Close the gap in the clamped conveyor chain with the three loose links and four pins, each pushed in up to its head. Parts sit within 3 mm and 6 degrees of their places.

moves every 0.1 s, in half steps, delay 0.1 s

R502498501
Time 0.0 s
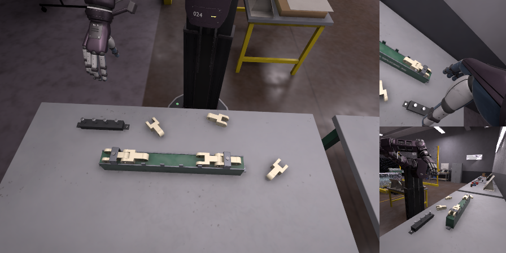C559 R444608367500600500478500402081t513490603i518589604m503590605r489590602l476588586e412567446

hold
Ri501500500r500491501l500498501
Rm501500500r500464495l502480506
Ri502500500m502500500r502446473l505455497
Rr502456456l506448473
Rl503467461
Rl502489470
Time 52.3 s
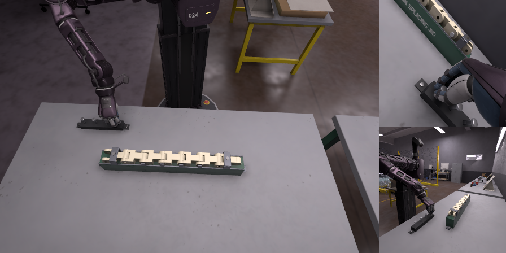C559 R433675361500600500513500401001t513532604i520544605m506548606r492534553l482533548e397591429

Rt499504499r500501499
R502494501
R502482501
R504466500498498504500
R507452499496496507500
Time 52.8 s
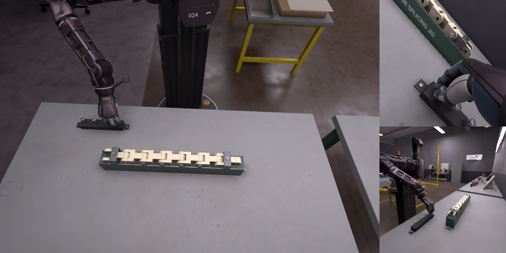C559 R433673361500600500513500401001t513532604i520544605m506548606r492534552l482534547e397591429

R518454496490484515500
R530470490479468530500
R541488485470456543500
R547500483463450551500
R548506484462446555500
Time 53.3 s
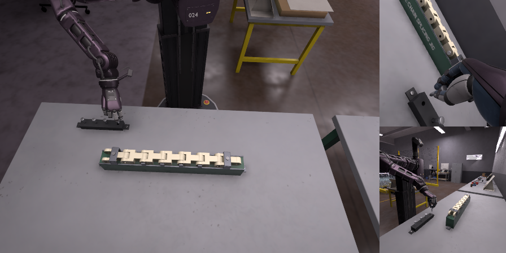C559 R437665359481597484534491406001t513532604i520544605m506547606r492534552l482534547e397590430

R548506484462446555500
R547508483462446555500
R547508483460446554500
R544508484460444554500
R542508483462444555500
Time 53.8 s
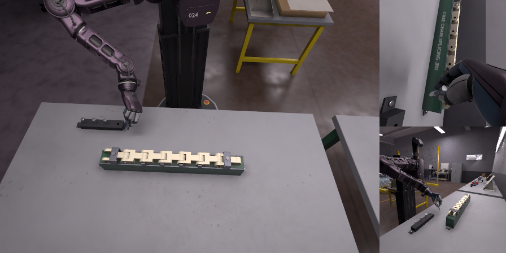C559 R448666353458567439578492438001t513533604i520544605m506547606r492534552l482534547e401598421

R540508482462446555500
R541508480461446556500e515520474
R539508479462446555500
R538506479462446555500
R534508477466450550500
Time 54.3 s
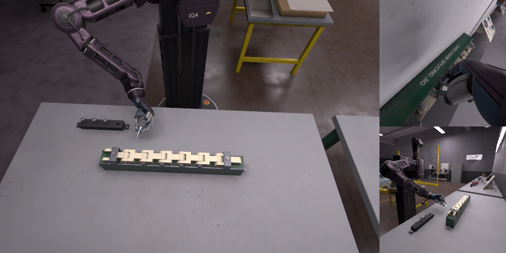C559 R459666346475521405595524480000t513533604i520544605m506547606r492534552l482534547e404604414

R527506469471460539500
R518502464481474524500
R508500466492488512500
R504498475
R502498487
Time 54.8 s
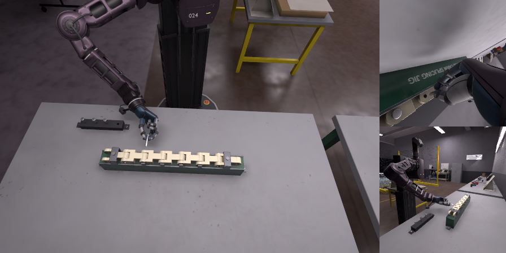C559 R465667338503496400587550500000t513533604i520544605m506547606r492534552l482534547e408608410

hold
hold
hold
hold
R501498503
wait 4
R501500498500498500500
R500500496500496500500
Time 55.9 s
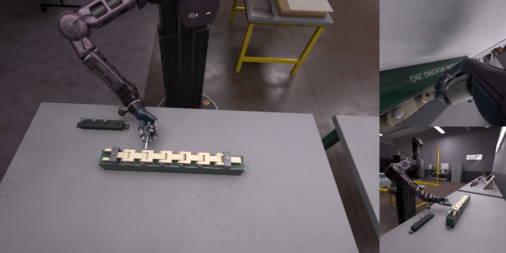C559 R465667336503497400587550501000t513533604i520544605m506547606r492534552l482534547e408608409

R499500493500494500500
R500500491
R500500491
R503498490
R503498490
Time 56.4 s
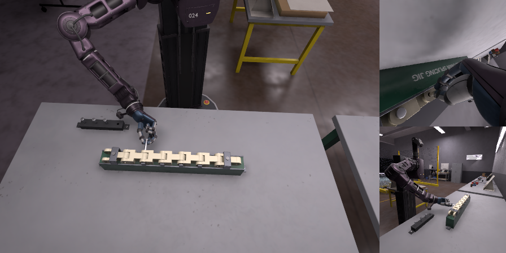C559 R465667334506497400587550503000t513533604i520544605m506547606r492534552l482534547e408608409

R502500492
R502500492
R503498490
R503498490
R502498492
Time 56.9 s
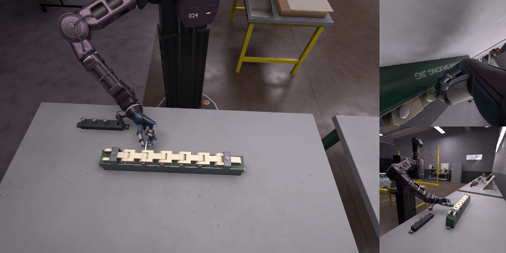C559 R465667331506497400587550503000t513533604i520544605m506547606r492534552l482534547e409608408

R503500495t498503499m499495498r500500499
R502500496
hold
R503498499
hold
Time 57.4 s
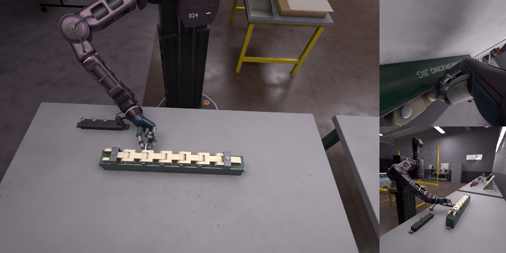C559 R465667330506497400587550503000t513533604i520544605m505547606r492534551l482534547e410609407

R502498501
Rt499501500m500498499
R503498504t501500500m500500501
Rt500498500i500502500m500502500
Rt500496500i500505500m500504500
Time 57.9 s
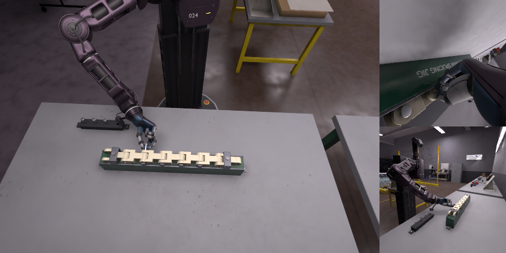C559 R465667330506497400587550503001t513532605i520544605m505547606r492534551l482534547e410609407

R503498504t499489500i500512501m500511499r500500501l500500501
R502498505i501513500m500510499r500500502
R503498508i500509500r500499503
R502498510i500504500m500502500l500500501
R502500514r500500502l500500501
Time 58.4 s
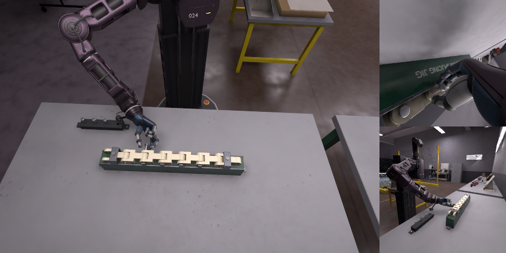C559 R465667330506497400587550503023t512522604i520557605m505558605r492534553l482534547e409608408

R502500523l500500501
R500496527r500500501l500500501
R497490523r500500501l501499502
R493484514
R488480505
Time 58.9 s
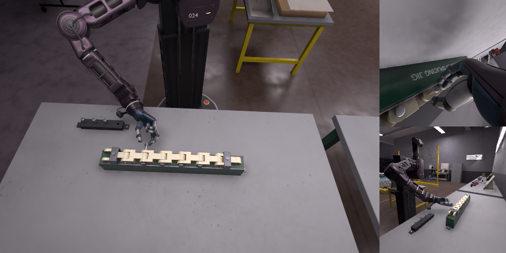C559 R465666335506497400587550503025t513521604i520558605m505558606r492534555l482534549e407607410

R492482494
R495490484
R500496478
R501498476
R500498478
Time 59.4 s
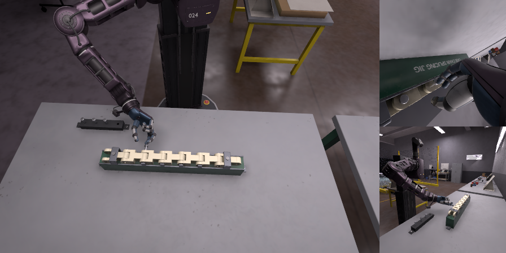C559 R462663333506497400587550503025t512521604i520558605m505558606r492534555l482533550e406605411

R503500481
R503500486
R503498490
hold
R503498499
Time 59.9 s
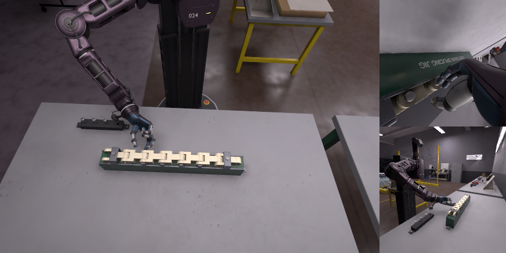C559 R462663329506497400587550503025t512521604i520558605m505558606r492534555l482533550e408606409

hold
hold
R501496516
R499492533502504496500
R489490544512520486500
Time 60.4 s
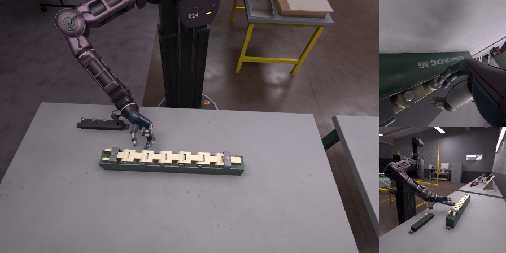C559 R462662330505497400587550503025t512521604i520558605m505558606r492534555l482533550e407606410

R478492545524538474500
R466492541532552462500
R460494536535560457500
R457494532537562453500
R456494530538562452500
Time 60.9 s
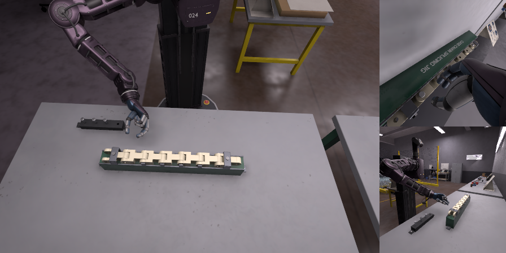C559 R453661341469524408594524475025t513521604i520558605m505558606r492534555l482533550e403602416

R454492529537562449500
R454494529536558451500
R453494528535558448500
R449494526534558445500
R448492528532558445500
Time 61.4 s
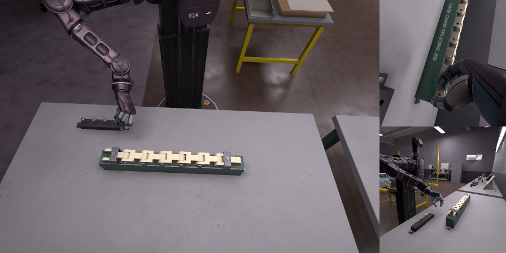C559 R439661350451569447572499431025t513521604i520558605m505558606r492534555l482533550e399595423

R448494528532556445500
R445496529531554442500e484476550
R444496528532552440500e487480552
R448502528530548441500
R456510525525540450500
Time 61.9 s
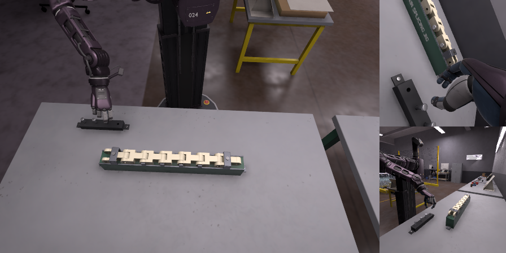C559 R426661359482598490528496404025t512521604i520558605m505558606r492534555l482533550e396588435

R473520513513526469500
R490526506506512487500
R501520503
R503508499
hold
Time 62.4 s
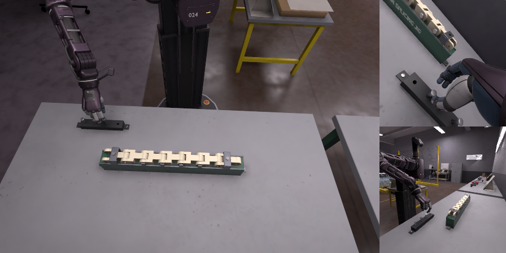C559 R421666362500600500512500401025t512521604i520558605m505558606r492534555l482533550e396587438

hold
R502504501
R504510502
R504518502
R503524499
R503530499
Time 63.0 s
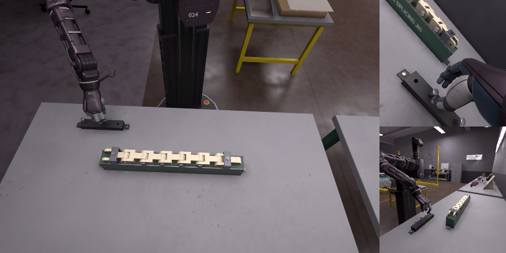C559 R421668362500600500512500401025t512521604i520558605m505558606r492534555l482533550e396588436

R504530500t500505500i500496500m500494500
R504522502
R503512499t500505500i500496500m500494500
R502504501t500504500i500496500m500494500
Rt500504500i500496500m500494500
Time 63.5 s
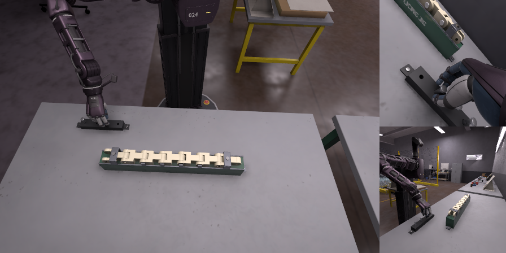C559 R422675362500600500512500401016t513525604i520554605m505553606r492534555l482533550e396590433

R502500501t500504500i500495500m500494499
Rt500504500i500495500m500494499
Rt500505500i500495500m500499499
Rt500505500i500495500
Rt500500499i500495500
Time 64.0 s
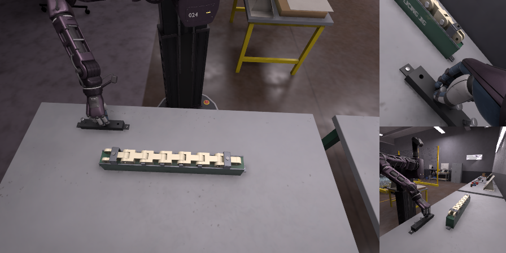C559 R421675362500600500512500401005t513530605i520548605m505547606r492534555l482533550e396590433

Rt500502499i499499500m500498499
Rt500504498i499499499m500496498r500500498l500500498
Rt500505499m500496499
Rr500500497l500500498
Rl500500498
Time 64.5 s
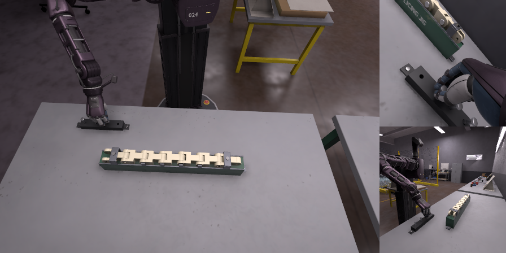C559 R421675362500600500512500401001t513532604i520544605m505548605r492534554l482533549e396590433

R504498502r500500498
R504488502r500501498l500501499
R504474500500498500500l500501499
R507458499496496503500
R517452497493490510500
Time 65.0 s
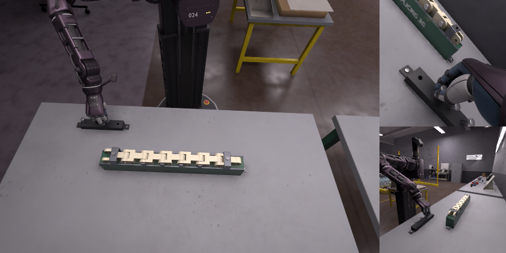C559 R422672362500600500513500401001t513533604i520544605m505548606r492534551l482534547e396589434

R537462494484476523500
R560480487474462538500
R573496483467452548500
R580502482462448553500
R583504481461446552500
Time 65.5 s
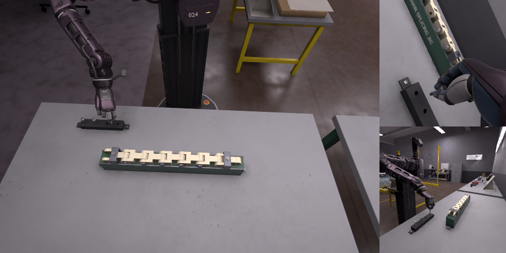C559 R432665359477595480539490408000t513533604i520544605m505547606r492535551l482534546e396590433

R583506481460444554500
R579508481462446555500
R579508481462446555500
R579508481462444555500
R576508482462444555500
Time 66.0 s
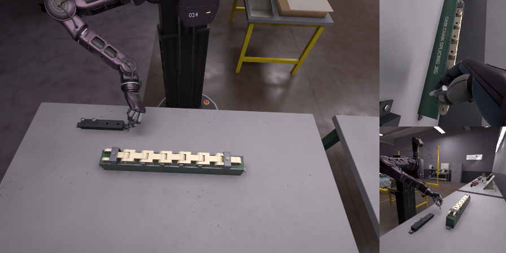C559 R452666352458563435581495442000t513533604i520544605m505547606r492535551l482534546e402599418

R574508481460446554500t498503499m500496498
R574508481460446554500e533528456
R570510481462446555500e534522459
R570508477462446553500
R557506470469454545500
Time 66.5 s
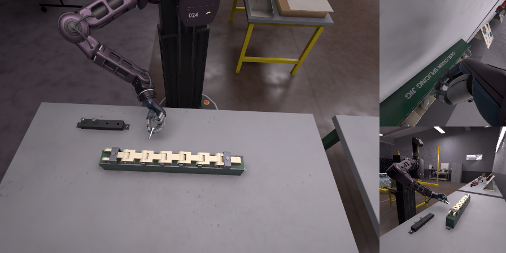C559 R469666346475521406595523480000t513533604i520544605m506547605r492535551l482534546e410607406

R542504465477466533500
R522502464488482519500
R509498469
R502496483
R502498496
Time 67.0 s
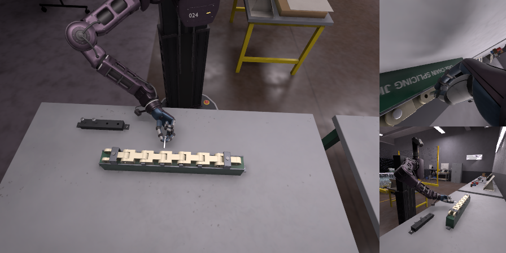C559 R481667336503497400586550501000t513533604i520544605m506547605r492535551l482534546e416609400

R502500501500500500500
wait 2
R500498500
R499498497500498500500
R500500496497496501500
R499500493497496501500
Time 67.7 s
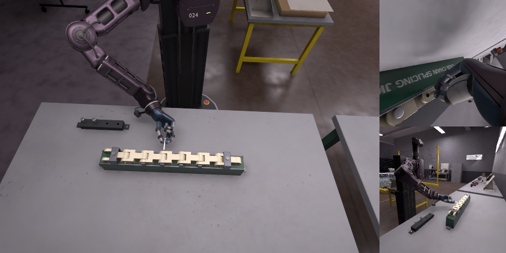C559 R481667335503497400587550501000t513533604i520544605m506547605r492535551l482534546e416609400

R500500491
R501498489
R503498490
R503498490
R503500490
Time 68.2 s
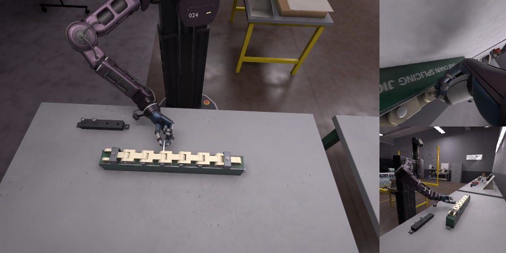C559 R480667333505496400586550502000t513533604i520544605m506547605r492535551l482534546e416610399

R503500490
R502498492
R502498492t500503499i500501500
R502498492
R502500492
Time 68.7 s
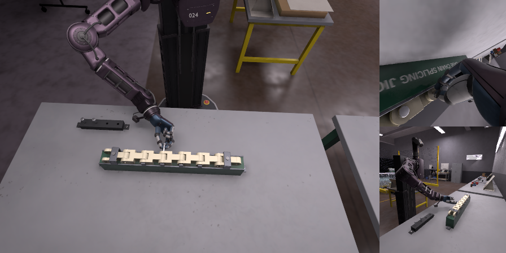C559 R481667330505496400586550502000t513533604i520544605m506547605r492535551l482534546e417610398

hold
hold
R501498503
hold
hold
